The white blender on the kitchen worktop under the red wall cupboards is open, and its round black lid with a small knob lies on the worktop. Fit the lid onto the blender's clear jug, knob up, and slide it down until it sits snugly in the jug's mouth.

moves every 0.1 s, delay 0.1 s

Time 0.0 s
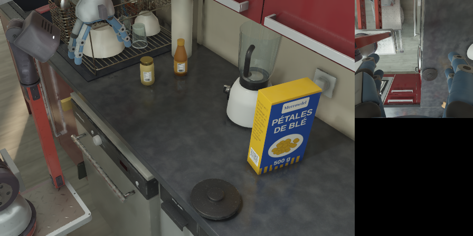C540 R447638488501600500579499561126t518426647i518574647m482574647r482426647e380592424

hold
B495500505
B482500518
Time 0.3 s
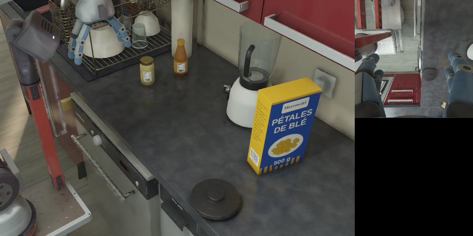C540 R446638489501600500579499562126t518426647i518574647m482574647r482426647e380592424

B466500534
B452501548
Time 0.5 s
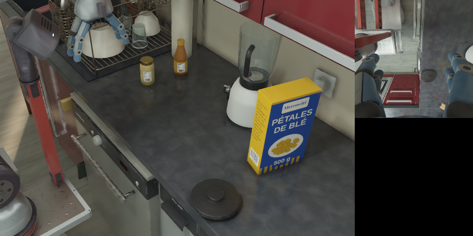C540 R443638498501600501577499564126t518426647i518574647m482574647r482426647e378592431

B446503554
B447505553
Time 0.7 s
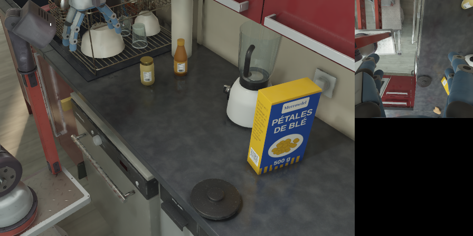C540 R433638520501600500570499571126t518426647i518574647m482574647r482426647e376592443

B457505544
B472504529
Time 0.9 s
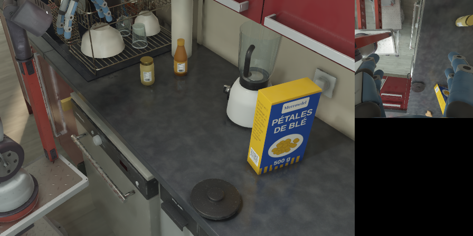C540 R427638531501600500567499575126t518426647i518574647m482574647r482426647e373592455

hold
hold
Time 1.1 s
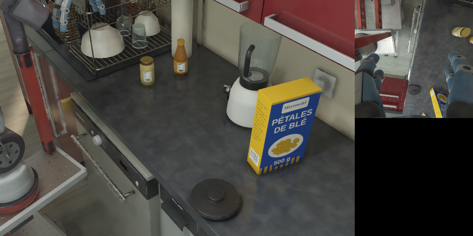C540 R424638536501600500565500576126t518426647i518574647m482574647r482426647e372592459

hold
hold
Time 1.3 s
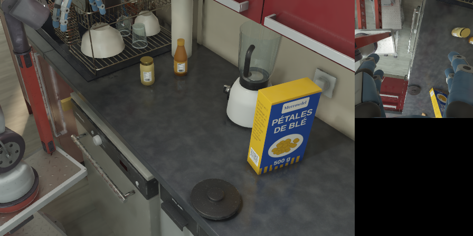C540 R425638535501600500565499576126t518426647i518574647m482574647r482426647e372592458

hold
hold
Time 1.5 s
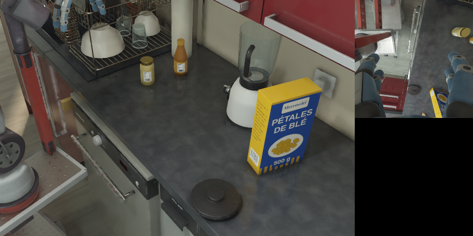C540 R425638534501600500565499576126t518426647i518574647m482574647r482426647e372592458

R506505493501501499500t500501500
R512511485503502498500t500504500i500496500m500496500r500504500
R521519474505503496500t500507500i500493500m500493500r500507500
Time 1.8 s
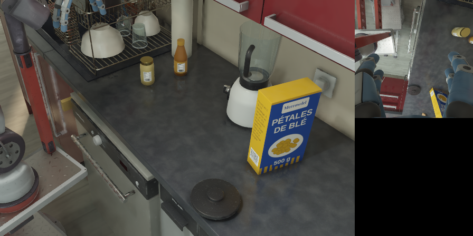C540 R426639533501600501566498575126t518427647i518574647m482574647r482426647e371592456

R527524467507504494500t500510500i500490500m500490500r500510500
R532527461507505492500t500510500i500489500m500489500r500511500
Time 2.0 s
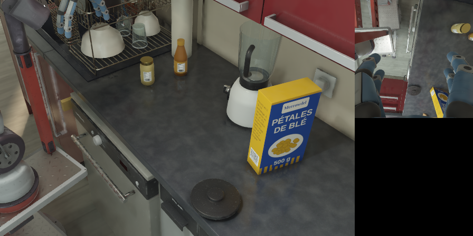C540 R431643528504600505567493574121t518432647i518568647m482568647r482432647e367592452

R533527460506505490500t500509500i500489500m500489500r500511500
R534528460505505489500t500506500i500489500m500489500r500511500
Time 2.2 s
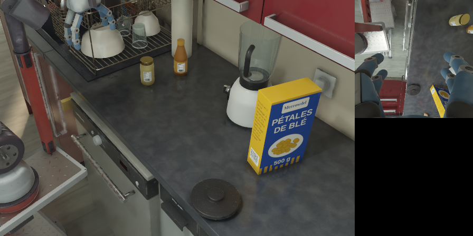C540 R438649520510599510569486571107t518438647i518562647m482562647r482438647e363593448

R534528460505505489500t500505500i500489500m500489500r500511500
R534529461504505489500t500505500i500489500m500489500r500511500
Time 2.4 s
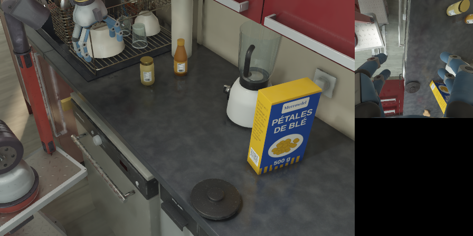C540 R445655512517598513570478568097t518442647i518555647m482555647r482445647e358593447

R534528461503505488500t500507500i500496500m500496500r500504500
R534528461501504487500t500508500i500496500m500496500r500504500
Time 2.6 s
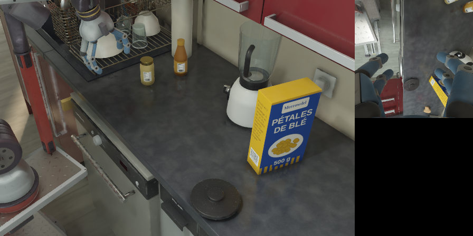C540 R452660505525596516571471565088t518445647i518549647m482549647r482451647e355594447

R534528461500503486500i500500499m500500499r500500499
R535529462499502486500t500504500i500486499m500486499r500514499
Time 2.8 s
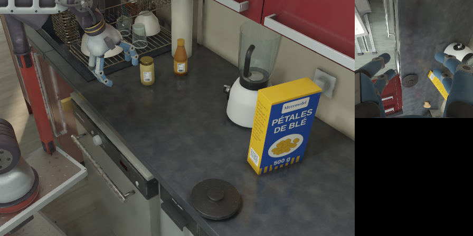C540 R459666497533593516569464562082t518451647i518548647m482548647r482452647e353594448

R535529462498502486500t500497500i500499500m500499500r500501500
R535529462497501486500t500500499i500500501m500500501r500500501
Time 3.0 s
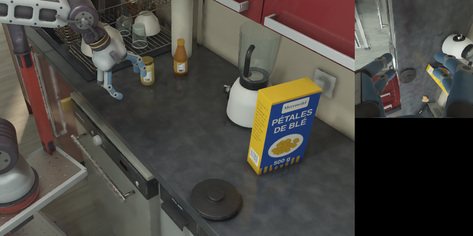C540 R468673487544589515566457562073t518452647i518541646m482541646r482459646e354594450

R535529462496501486500t500503500i500499500m500499500r500501500
R536530463494500485500t500504500i500502500m500502500r500498500
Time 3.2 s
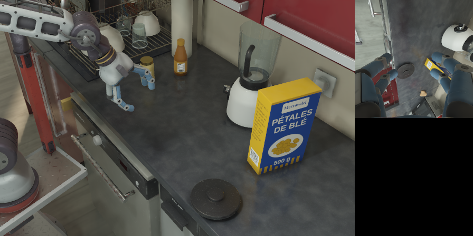C540 R474677482550585514563453562077t518451647i518544647m482544647r482456647e357593452

R536531464492499485500
R536530465491497485500
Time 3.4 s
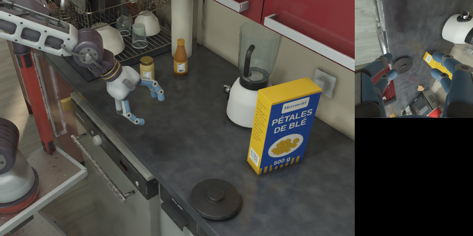C540 R483684473560579509557449565074t518454647i518544647m482544647r482456647e362593454

R537530465490496485500
R537531465488496485500
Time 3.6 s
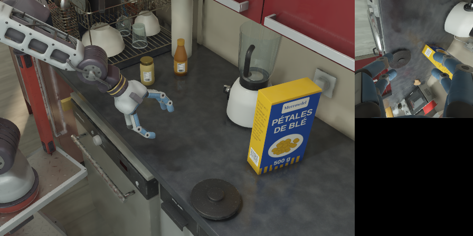C540 R489689467566575507551448568075t518454647i518545647m482545647r482455647e370592455

R537532466487496486500
R536531468485495486500
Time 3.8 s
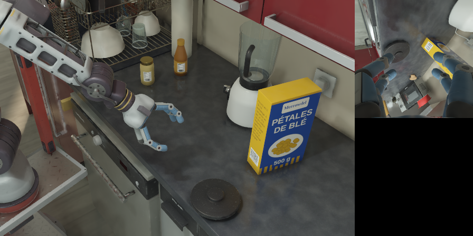C540 R496695461573568503544449574075t518454647i518545647m482545647r482455647e380593456

R534530470484494487500
R531528474484494488500
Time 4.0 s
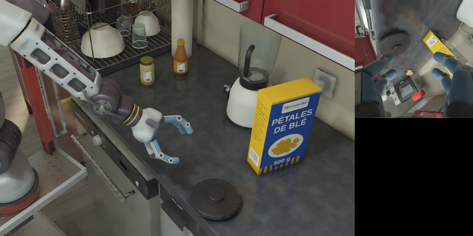C540 R505702453580560499535455582075t518454647i518545647m482545647r482455647e392595455

R530527478483494488500
R527525483483494489500
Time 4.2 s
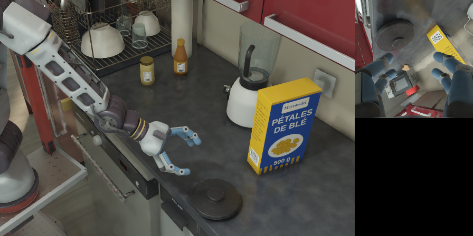C540 R510706449583555497530460587075t518454647i518545647m482545647r482455647e403597454

R525524486482493490500
R523522489482493491500
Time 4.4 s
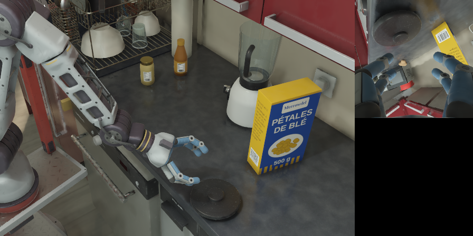C540 R515710446587548494523469592075t518454647i518545647m482545647r482455647e413601452

R521522490482494492500
R518519493483494492500
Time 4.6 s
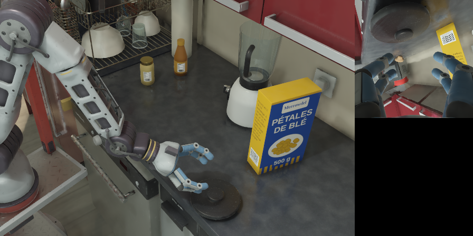C540 R521716443591541492516482597075t518454647i518545647m482545647r482455647e422606451

R515516496484494493500
R510512499488496495500
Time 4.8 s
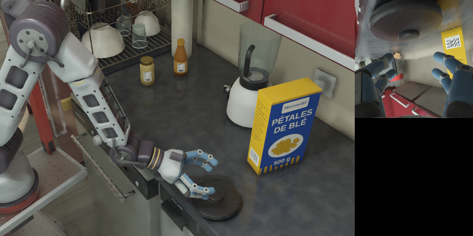C540 R524718442593536492512490599075t518454647i518545647m482545647r482455647e429610450

R506508500492498497500
R503504501496499499500
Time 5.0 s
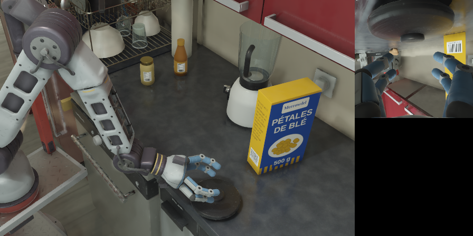C540 R525720442594533492510498600075t518454647i518545647m482545647r482455647e432613450

hold
hold
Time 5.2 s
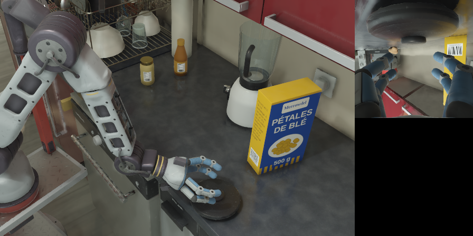C540 R526721442594532492509500600075t518454647i518545647m482545647r482455647e433613450

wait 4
R500500499
hold
hold
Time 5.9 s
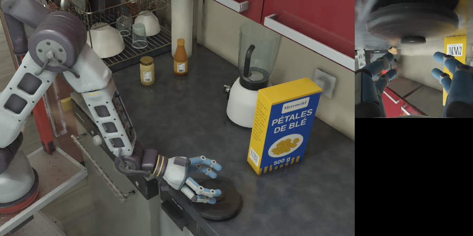C540 R526721442594532492509500600075t518454647i518545647m482545647r482455647e433613450

hold
R502505500t500503500i500497500m500497500r500503500
R504511499t500506500i500493500m500493500r500507500
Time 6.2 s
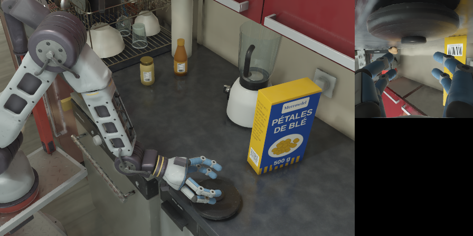C540 R526721442594532492509500600075t518454647i518545647m482545647r482455647e433613450

R506515499t500510500i500490500m500490500r500510500
R505515499t500511500i500489500m500489500r500511500
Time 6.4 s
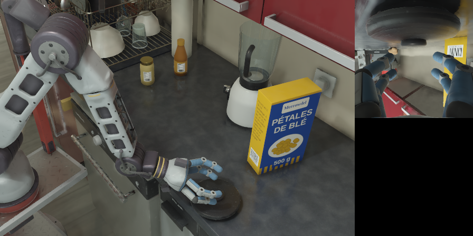C540 R527724442594532492509500600067t518458647i518541647m482541647r482459647e436616450

R503513500t500511500i500488500m500488500r500512500
R501511500i500493500m500493500r500507500
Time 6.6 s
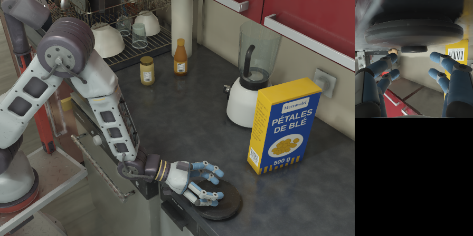C540 R528727442594532492509500600054t518465647i518535647m482535647r482465647e439618449

Rt500504499i500494499m500494499r500506499
Rt500506498i500490497m500492497r500508497
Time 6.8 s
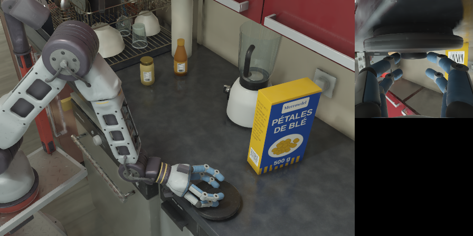C540 R528728442594532492509500600048t518469647i518532647m482530647r482470647e440619449

Rt500509498i500486497m500489497r500511497
Ri500487497
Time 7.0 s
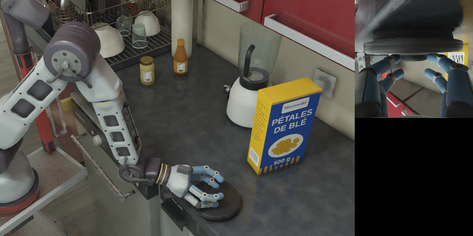C540 R528729442594532492509500600046t518469646i518531647m482526645r482474645e440619449

Rt500512498i500485497m500492499r500508499
hold
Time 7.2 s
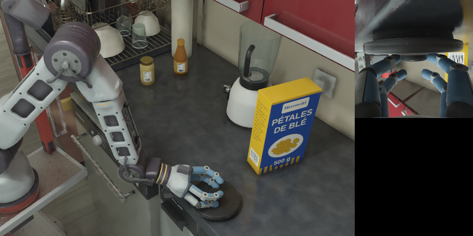C540 R528729442594532491509500600046t518469647i518531646m482519644r482481644e440619449

hold
Ri500484496
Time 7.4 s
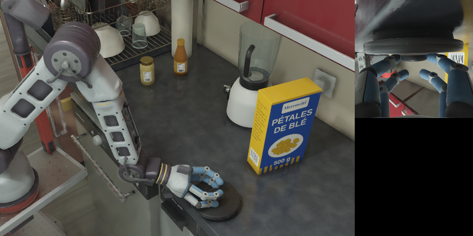C540 R528729442594532491509500600045t518470647i518531647m482516644r482484644e440619449

hold
R501496501t500510498i500485497
R502489502i500486497m500501500r500499500
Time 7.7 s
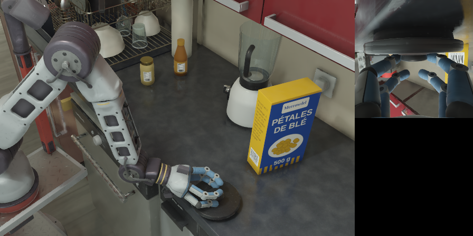C540 R528728442594532492509500600045t518470647i518531647m482516644r482484644e440618449

R503477504500499500500t500509498m500502500r500498500
R504466506i500487497
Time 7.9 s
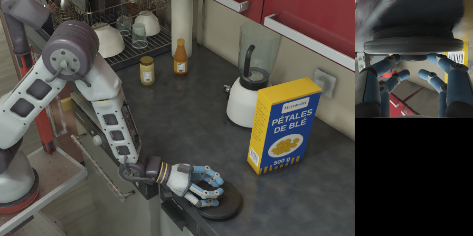C540 R529726442594532492509500600045t518470647i518531647m482516644r482484644e437616450

R505455509500498499500
R505448513500497499500
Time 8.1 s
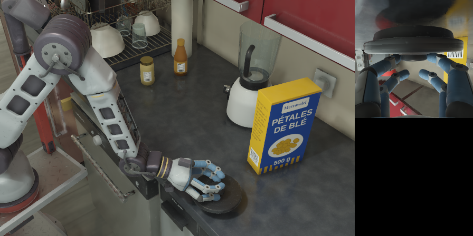C540 R530716444594532493507500600046t518470647i518531647m482518644r482482644e430611451

R503445517500496499500
R501444521500496499500m500501501r500499501
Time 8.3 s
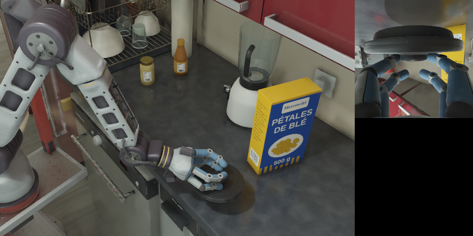C540 R530708447595531495506500600046t518470647i518531647m482518644r482482644e421605453

R500446524500496498500t500508498
R499446527500495497500
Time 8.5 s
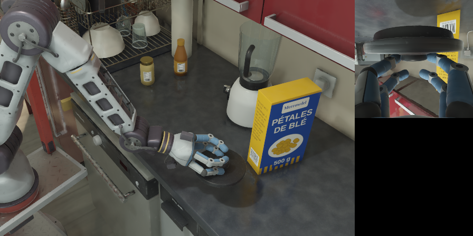C540 R530694452595530498502500600046t518470647i518531647m482519644r482481644e412601455

R498449531500494497500
R497451533500493497500
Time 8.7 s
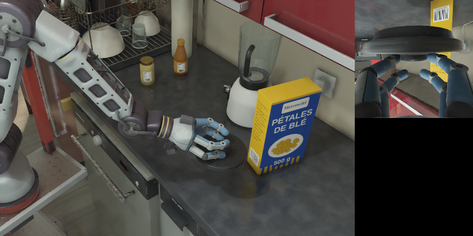C540 R530686457596529501499500600046t518470647i518531647m482519645r482481645e404598456

R498453536500493497500
R498455539501493496500
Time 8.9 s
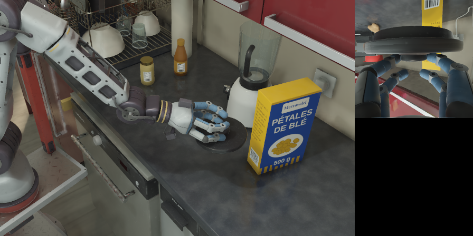C540 R529676464596527505495500600046t518470647i518531647m482519645r482481645e397596457

R499458542501492495500
R500460543501492495500
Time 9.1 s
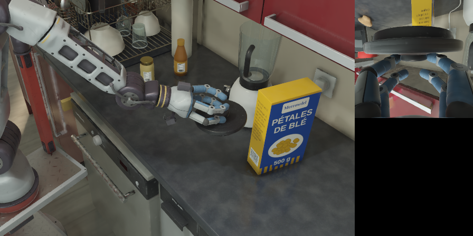C540 R529667472597524510490500600046t518470647i518531647m482519645r482481645e393595458

R501462545500491495500
R501464547501491495500
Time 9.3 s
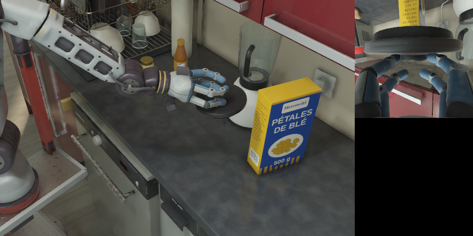C540 R529659481597521515485500599046t518470647i518531647m482519645r482481645e390594459

R503467548501491494500
R504468550502491493500
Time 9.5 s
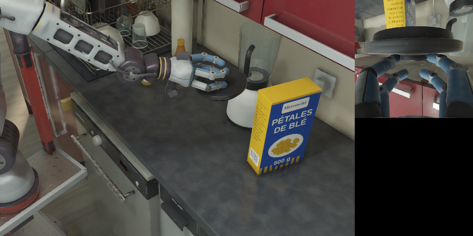C540 R529652491596517521478500598046t518470647i518531646m482519645r482481645e389594460

R507472551502491493500
R509473552502492493500
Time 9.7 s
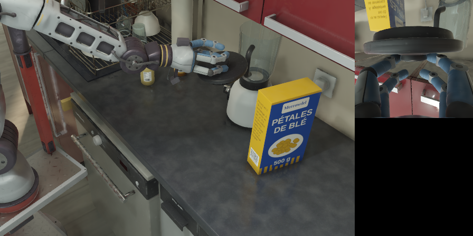C540 R530645501595512527473500596046t518469647i518531646m482519645r482481645e390594461

R513477552502492493500
R516481552503492492500
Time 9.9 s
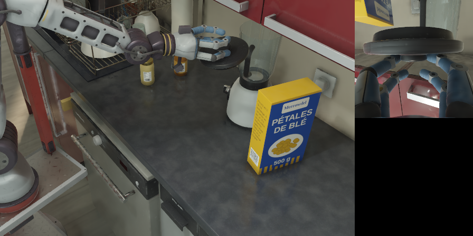C540 R532640512594508532468500595046t518469647i518531646m482519645r482481645e393595464

R519487547503493492500
R520492540503495492500
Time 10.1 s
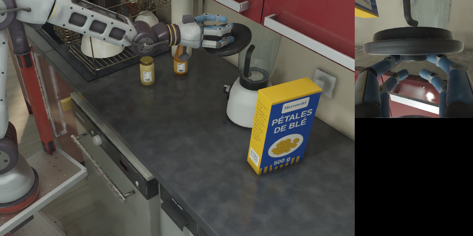C540 R535636522593502537463500593046t518470647i518531646m482519645r482481645e399597467

R518497529503497494500
R514500519502498496500
